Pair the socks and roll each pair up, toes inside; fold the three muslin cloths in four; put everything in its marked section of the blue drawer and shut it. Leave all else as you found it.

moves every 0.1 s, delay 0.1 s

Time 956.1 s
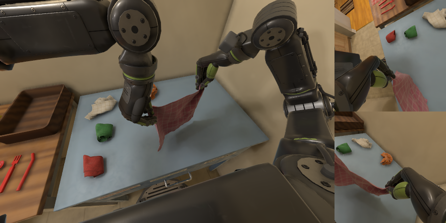C552 R532568332491599487444506583000t515546622i522553626m503547625r488547622l472549609e606568305 L488568302539588527573453549000t508454622i521454624m504445628r488454622l472452609e418519286 E485552

hold
hold
hold
hold
hold
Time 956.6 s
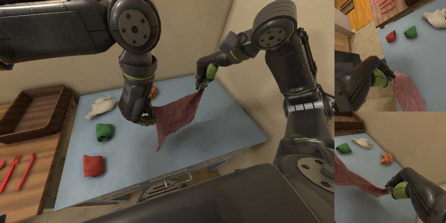C552 R532568332491599487444506583000t515546622i522553626m503547625r488547622l472549609e606568305 L488568302539588527573453549000t508454622i521454624m504445628r488454622l472452609e418519286 E485552

hold
hold
hold
R500500499 L499502499
R500503499 L499505499
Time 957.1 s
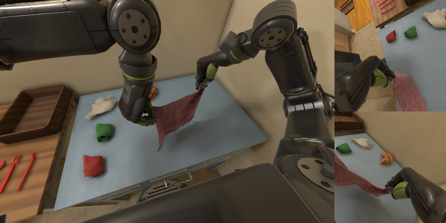C552 R532569332491599487444506583000t515546622i522553626m503547625r488547622l472549609e606568305 L488568302539588527573453549000t508454622i521454624m504445628r488454622l472452609e418519286 E485552

R499508500500500499500 L499508499
R498512500499500499500 L498512500
R497516502498500498500 L496516502
R496518505498500498500 L495519504500499500500
R494521508497500498500 L493522507500498499500e495511502
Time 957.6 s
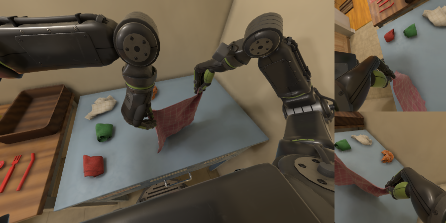C552 R531575333494599485444509583000t515547622i522553626m503547625r488547622l472549609e607570304 L487575303539588527573453549000t508454622i521454624m504445628r488454622l472452609e417522288 E485552

R493524510497500498500 L492525509500498499500
R491525513497500498500 L490525511500497500500
R489524515497500497500 L489525513500496500500
R487524517497500497500 L487524516500495500500
R486523518496500497500 L486524518500494500500
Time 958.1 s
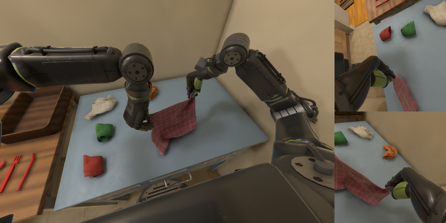C552 R527589340498598478445517582000t515547622i522553626m503547626r488547622l472549609e603576305 L482589310538588529570453554000t508454622i521454624m504445628r488454622l472452609e413530289 E485552

R485522519496500497500 L486523518500493500500
R485521520497500498500 L486522518501493500500e495511500
R485521520497500498500 L486521519501492500500e496510500
R485521521497500498500 L485521520500492500500e498512501
R484520521498500498500 L485521520500492500500
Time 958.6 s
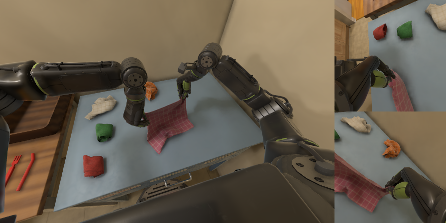C552 R520602351503596471446526580000t515547622i522553626m503547626r488547622l472549609e592581311 L475602321533588533562453563000t508454622i521454624m504445628r488454622l472452609e411538289 E485552

R484519521498500498500 L485520520500492500500
R483519522498500498500 L485519520500491500500
R483518522498500498500 L485518521501491501500
R484517522498500498500 L485518521501491501500
R485516521498500498500 L486517520501491500500
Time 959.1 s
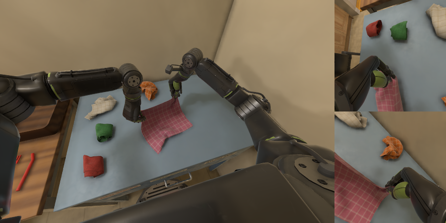C552 R511613364506594466447532578000t515547622i522553626m503547626r488547622l472549609e579583316 L467613333527588538551453572000t508453622i521454624m504445629r488454622l472452609e410545289 E485552

R486514518498500498500 L487514518500492500500
R488512516 L489511515500494500500
R490509513499500499500 L491509512501495500500
R492506509 L493507509501496500500e504503502
R494504506 L495504506500497500500
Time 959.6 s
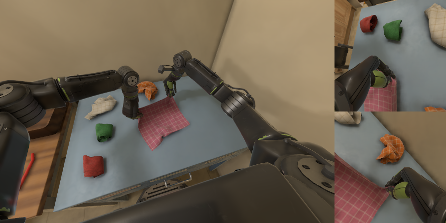C552 R505620374509592462448537577000t515547622i522553626m503547626r488547622l472549609e566582320 L460621343522588542541453578000t508454622i521454624m504444629r488454622l472452609e412551290 E485552

R497502504 L497502503500498500500
R499500501
L499499500
hold
hold
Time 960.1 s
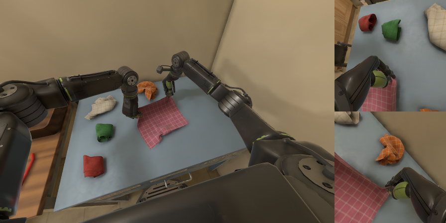C552 R504621375509592463448536577000t515547622i522553626m503547626r488547622l472549609e564582321 L459622344521588542539453579000t508454622i521454624m504444629r488454622l472452609e413551291 E485552

hold
R499499499499500499500
hold
R499498499500500500500
hold
R501498498 L500499498
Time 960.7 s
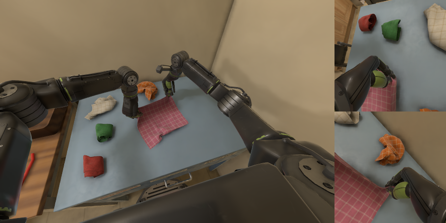C552 R504621375509592462448537577000t515547622i522553626m503547626r488547622l472549609e564582321 L459622344521588542539453579000t508454622i521454624m504444629r488454622l472452609e413551291 E485552

R502498496501500500500 L501498497500501500500
R502497494502500501500 L502496495500502500500
R503495493503500502500 L503494493501504500500
R506494490504500503500 L504494491501505500500
R507493487505500504500 L506493488500507500500
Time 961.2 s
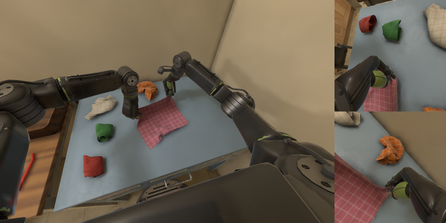C552 R505620373507593465447533578000t515547622i522553626m503547626r488547622l472549609e567583320 L461620342523588541543453577000t508454622i521454624m504444629r488454622l472452609e412550290 E485552

R509493485505500504500 L507492486500509500500
R510492483506500504500 L508492484500510500500
R512493480507500505500e530505486 L510493482500511500500
R513493478508500506500e533504483 L511494480499513500500
R514495477508500506500 L512495479499514500500
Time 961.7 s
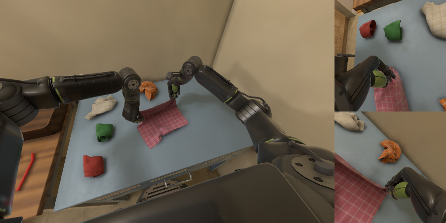C552 R510617365499597477445519582000t515547622i522553626m503547625r488547622l472549609e581587314 L466617334530588537556453568000t508453622i521454624m504444629r488454622l472452609e410548289 E485552

R514498477507500505500 L512497479500513500500e501494500
R514501477507500505500 L512501479500513500500t513463477
R513503477507500505500 L512504479499513500500
R513506478507500505500 L513506480499513500500
R513509479507500505500 L512509481499512501500
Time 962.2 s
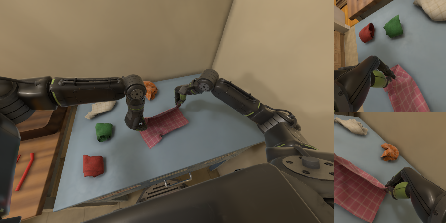C552 R518618352488599493444499583000t515547622i522553626m503547625r488547622l472549609e602589299 L473617322538589526573454550000t508453622i521454624m504444629r488454622l472452609e411546290 E485552

R512511479507500505500 L511511482500512501500
R511512481507500505500 L511512483500511501500
R509512483506500504500 L509513485499509501500
R508511486505500504500 L507512488499508500500
R506510488504500503500 L506510489500506500500
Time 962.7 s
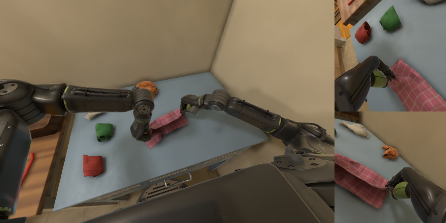C552 R524624344480598505445485582000t515546622i522553626m503547625r488547622l472549609e614587285 L479624314541590518582455536000t508453622i521454624m504444629r488454622l472452609e414550292 E485552

R504508491503500502500 L504508491500505500500
R503506493502500502500 L503506494500504500500
R502504495 L502504496
R501502496501500500500 L501502497500501500500
hold
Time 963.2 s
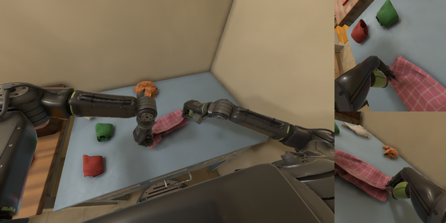C552 R526628341477597508445481581000t515546622i522553626m503547625r488547622l472549609e617585281 L481628311542590515584456531000t508453622i521454624m504444629r488454622l472452609e415552293 E485552

R500499499
hold
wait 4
R499500499
R499501499 L500500498
R499501498 L500501498
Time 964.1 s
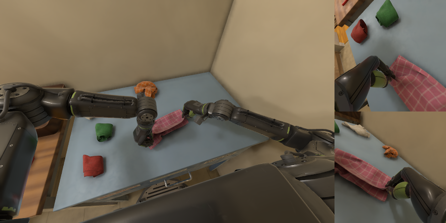C552 R526628341478597508445480581000t515546622i522553626m503547625r488547622l472549609e617586280 L481628311542590515584456531000t508453622i521454624m504444629r488454622l472452609e415552293 E485552

R500502498 L500502497
R500502499 L499502497
R500503499 L499502497
R499503498 L499502498
R499502498 L500501498
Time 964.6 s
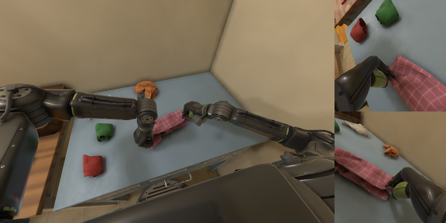C552 R526630341478597508445480581000t515546622i522553626m503547625r488547622l472549609e617586280 L481629310542590515584456531000t508453622i521454624m504444629r488454622l472452609e415553293 E485552

R500501499 L500501498
R500501499
L499500498
hold
hold
hold
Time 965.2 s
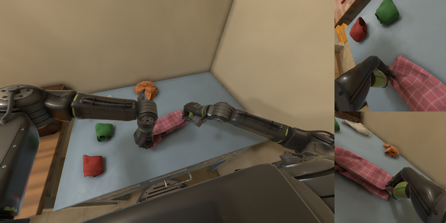C552 R526631340478597508445480581000t515546622i522553626m503547625r488547622l472549609e617587279 L481630310542590515584456531000t508453622i521454624m504444629r488454622l472452609e416553293 E485552

Rt505532481i496475488m502491494r500502500l500502500 Lt512468481i497518490m501517490r499497500l500497500
Rt502512493i498493497m501504498r499511501l499507501 Lt509488494i499502498m500504495r499488501l498490501
Rt500486501i500510499m500518500r499520500l499518501 Lt508514502i500483502m501490497r499480501l499479501
Rt499475502i499516500m500521500r500521500l500520500 Lt508524503i500478502m502486499r500477501l500479500
Rt500471503i498517498m501519500l501513499 Lt509529503i500478501m502486498r501486499l502486499
Rt500483501i499512499m501510500l501507499 Lt503518501i500485499m501492499l502493499
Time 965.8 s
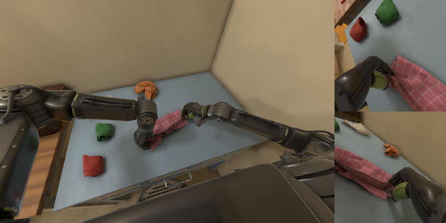C552 R526631341478597508445480581010t515537623i522561626m503562625r487565622l471565610e617587279 L481630310542590515584456531009t513463623i521441625m503436626r487435623l471433610e415553293 E485552

Rt500495500i500504499m500503500l501504500 Lt500505500i500494500
Rt500501500 Ll500499500
Ri500499500l500502500 Lt499498500m500501500
Li500501500
Lt500499500
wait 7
R500497499 L499497499
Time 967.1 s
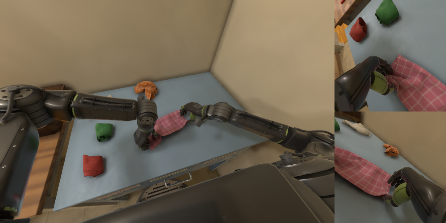C552 R526631340478597508445480581034t515522624i521571625m504571625r487571622l472574609e617587279 L481630310542590515584456531033t515477624i521429625m504429625r488429621l472426609e416553293 E485552

R500495498 L499495499
R500491498 L499492498
R500489498 L498489497501499500500
R500486498500498498500 L497486497501496500500
R500484498499497497500 L495484497500494500500
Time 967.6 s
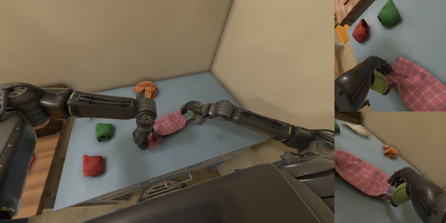C552 R526627340478597508445481581034t515522624i521571625m504571625r487571622l472574609e618585280 L481626309541590516584456532033t515477624i521429625m504429625r488429621l472426609e415552292 E485552

R499481499498496495500 L493482497500492500500e495487497
R498480500498495494500 L492480497500490500500
R497480500498493493500 L491480497501488499500
R496482500497492492500 L490482497501486499500
R496481501497492492500 L490482497501485499500
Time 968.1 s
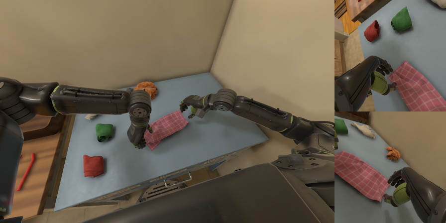C552 R526619340488599503435490576034t515522624i521571625m504571625r487571622l472574609e616582286 L477617308538589524576455547033t515477624i521429625m504429625r488429621l472426609e411547290 E485552

R495482502497492492500 L490482497501485499500
R496484501497492492500 L490484497500486499500
R496486501497493493500 L492487497500488500500
R497488500498495494500 L493489498500490500500
R497490500499496495500 L495491498501492499500
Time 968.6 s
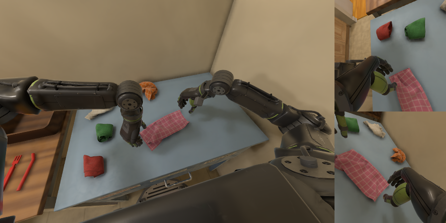C552 R525610341503600496425505566034t515522624i521571625m504571625r487571622l472574609e608581297 L472609308531589535560454565033t515477624i521429625m504429625r488429621l472426609e405542286 E485552

R498493500499497497500 L497494498501495499500
R498496499499498498500 L497496498500497500500
R499498499
hold
hold
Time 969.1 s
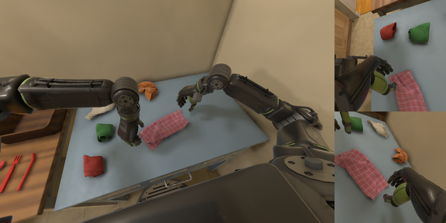C552 R524608341507600495423508563034t515522624i521571625m504571625r487571622l472574609e606581300 L471607307529588537556453568033t515477624i521429625m504429625r488429621l472426609e404541286 E485552

hold
B497503500
B490513501
B480525502
L496498495 B475532503
B476531503
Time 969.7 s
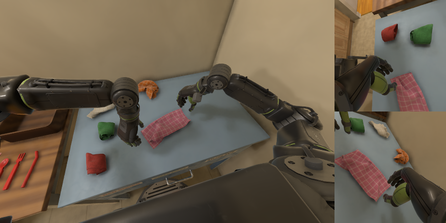C553 R524609340506600494423508563034t515522624i521571625m504571625r487571622l472574609e604581297 L470607306529589536556454569033t515477624i521429625m504429625r488429621l472426609e401541283 E485552

B483522502
hold
hold
hold
hold
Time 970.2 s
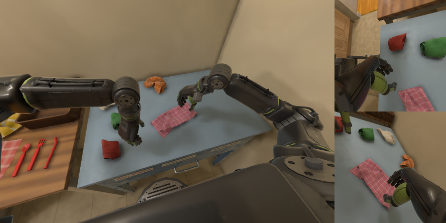C552 R525608342507600495423508563034t515522624i521571625m504571625r487571622l472574609e607581300 L471607308529588537556453568033t515477624i521429625m504429625r488429621l472426609e405541287 E485552

hold
hold
hold
R500499500
hold
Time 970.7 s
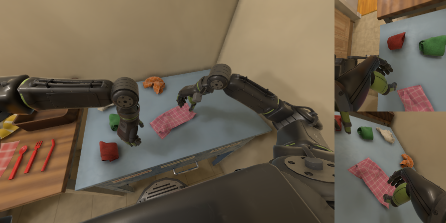C552 R524608341507600495423508563034t515522624i521571625m504571625r487571622l472574609e607581300 L471607308529588537556453568033t515477624i521429625m504429625r488429621l472426609e404541286 E485552

hold
Rt500493500i500507500m500507500r500508499l500507500 L499499499500499500500
R498498498500499500500 L498498499500497500500
R498499498500498500500m500506500 L497497500500494500500
R498499499500497500500r500502500 L497497501500492500500
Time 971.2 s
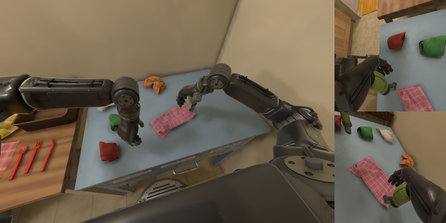C552 R524608341506600495423508563044t515517624i521576625m504576625r487577621l472579610e606581300 L470607308528588537555453570033t515477624i521429625m504429625r488429621l472426609e404541286 E485552

R499499499500496500500 L496497501500490500500
R498499499501495500500 L496496502500488500500
R497499499501494500500 L495495503499485500500
R497499499500493500500 L494495503499483500500
R497499499500493500500 L494495503500482500500
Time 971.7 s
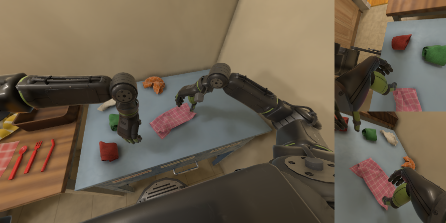C552 R523608342507600496418508556048t515515624i521578625m504578625r487579621l472580609e605581300 L468606309520589541539454580033t515477624i521429625m504429625r488429621l472426609e403541285 E485552

R497500499500493500500 L494494504500481500500
R496500499500493501500 L494494505499480500500e498495498
R496499499500493501500 L494495504499480500500
R497499499500492500500 L494495504500481500500
R497499499501492500500 L494495504499482500500
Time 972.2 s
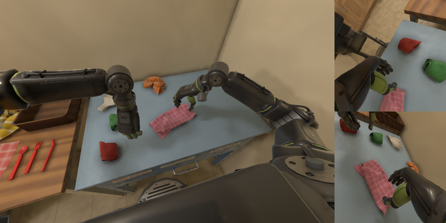C552 R522609342507600497410507543048t515515624i521578625m504578625r487579621l472580609e604581301 L464603313503590544504456590033t515477624i521429625m504429625r488429621l472426609e401540284 E485552

R497499499501493500500 L494494505499481500500
R497499500500493500500 L494494505499481500500
R497500500500493500500 L494495504499481500500
R497500499500493501500 L494495504499481500500e497496497
R496500499500492501500 L494495505500481499500e496495496
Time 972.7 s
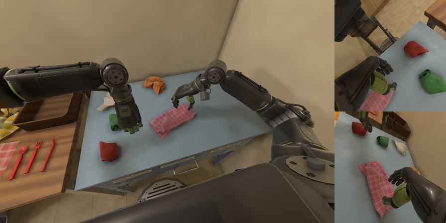C552 R521609342507600498405507531048t515515624i521578625m504578625r487579621l472580609e603582302 L461601315489591541475458587033t515477624i521429625m504429625r488429621l472426609e400539283 E485552

R496499499500492500500 L495496505500481499500e495498496
R497500499500492500500 L495496506499481498500e496500497
R497501499500492501500 L495496506498481498500e496500497
R497501499500492501500 L495496506498481498500
R497501499501492500500 L495497506499481498500
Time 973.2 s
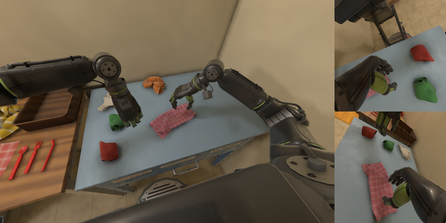C552 R519610342506600499402506517048t515515624i521578625m504578625r487579621l472580609e601583304 L458599318477592532445461573033t515477624i521429625m504429625r488429621l472426609e398538281 E485552

R497500499501492500500 L495497506499481497500
R497500499500492501500 L495497505499482497500
R497501499500492501500 L495497506499482498500
R497501499500492500500 L495497506499481498500e496498496
R497501500500492500500 L495497506499481497500e496497496
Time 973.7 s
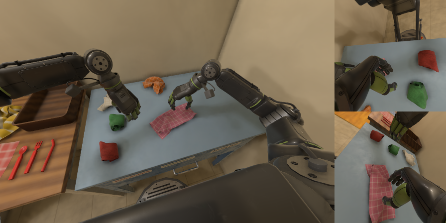C552 R518611342505600500400505501048t515515624i521578625m504578625r487579621l472580609e599584305 L455598322472594520421466550033t515477624i521429625m504429625r488429621l472426609e396539279 E485552

R497501499500492501500 L495497506499481497500
R497501499500492501500 L495497506498481497500
R497501499500492501500 L495497506498481498500
R497501500500492500500 L495497506499481498500
R498502499500493500500 L495497506500481497500
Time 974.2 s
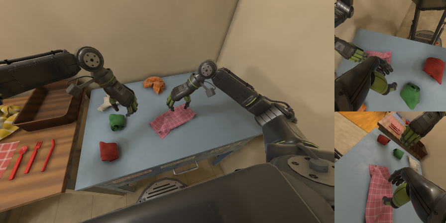C552 R516612343504600500401504486048t515515624i521578625m504578625r487579621l472580609e595585307 L453597325472596507406471519033t515477624i521429625m504429625r488429621l472426609e393538277 E485552

R497503499500493501500 L496498505501482496500
R497504499500493501500 L496498505501482497500e494497493
R497505499500494500500 L496498505501482497500e494497493
R498505500500495500500 L497498505502481496500e493498492
R497506500500495501500 L498499505503481496500e493499492
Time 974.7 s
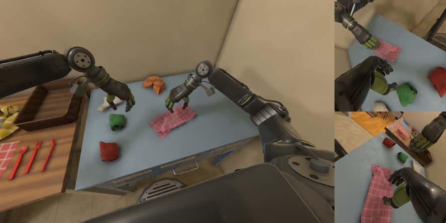C552 R515614343503600500404503473048t515515624i521578625m504578625r487579621l472580609e592586309 L451596329477597498404477485033t515477624i521429625m504429625r488429621l472426609e390538273 E485552

R497507499500494501500 L498499505503481497500e494497492
R498507499500494500500 L497499504503482497500
R498506500500495500500 L497499504503482496500
R497506500500495501500 L498499504503481496500
R497507499500495501500 L498499505503481496500
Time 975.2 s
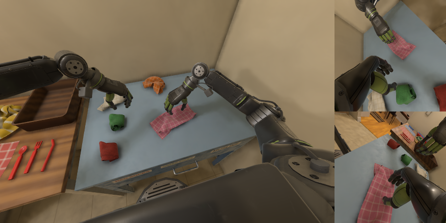C552 R513619343502600500407502462048t515515624i521578625m504578625r487579621l472580609e589588310 L450596332486599496416486448033t515477624i521429625m504429625r488429621l472426609e385536267 E485552

R498507499500495500500 L498499504503482496500
R498507499500495500500 L498499504502482496500e498493495
R497506500500495501500 L498499504502482497500
R497506500500495501500 L498499504503482497500
R498506500500496500500 L498499503503484497500
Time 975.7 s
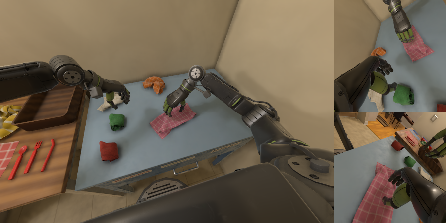C552 R512623343500600500411500454048t515515624i521578625m504578625r487579621l472580609e586589310 L449596335495600497438494422033t515477624i521429625m504429625r488429621l472426609e384533264 E485552

R499504499500497500500 L499499503502487497500
R499503499500497501500 L499499502501489498500
R499503499500497501500 L499499501501491498500
R499502499 L500499500501494499500
L499499500501496499500
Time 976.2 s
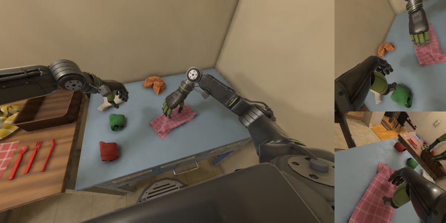C552 R511626344500600500414500449048t515515624i521578625m504578625r487579621l472580609e585590311 L449596337500600499455499411033t515477624i521429625m504429625r488429621l472426609e384533263 E485552

R500500499
L500499499
hold
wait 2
R500500499
R500501499
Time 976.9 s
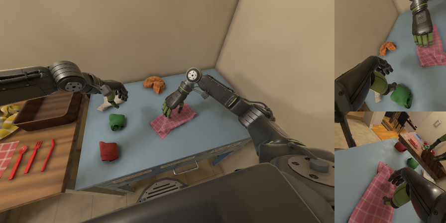C552 R511626344500600500414500448048t515515624i521578625m504578625r487579621l472580609e585590310 L449596337500600500458500409033t515477624i521429625m504429625r488429621l472426609e384533263 E485552

R500503499
R500505499500499500500
R499507499
R499507499
R500506499501500500500
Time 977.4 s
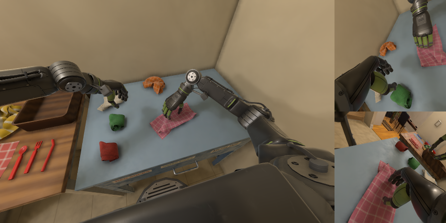C552 R511629344500600500415500448048t515515624i521578625m504578625r487579621l472580609e584591310 L449596337500600500458500409033t515477624i521429625m504429625r488429621l472426609e384533263 E485552

R500506499
R500504499
R499502499
hold
hold
